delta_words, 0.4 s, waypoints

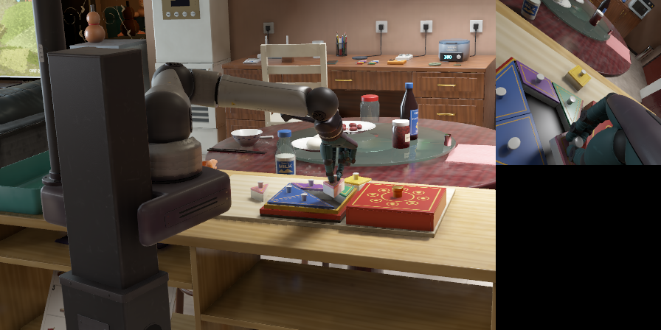R 187 528 1847, -2 100 2, 46 -1 89, 4, tips 14 36 124, 24 52 125, 6 57 125, -10 43 56, -22 41 51. Base. Camera 639, -1 26 97, 100 5 0

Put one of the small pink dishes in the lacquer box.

R left 1 down 11 tipnear 1 ccw 1 tipright 1 close 4t502511496i499495498m500494497r500500500l501499501
